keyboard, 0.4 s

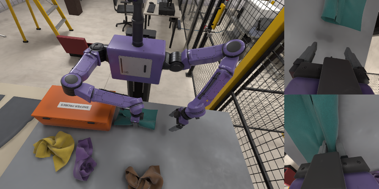R -5 792 392, 1 100 0, -14 0 -99, 30. L 223 754 378, -42 91 6, 15 0 99, 94. Base. Camera 1657, 4 78 62, 100 -4 0

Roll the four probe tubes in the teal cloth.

R> d1 w4
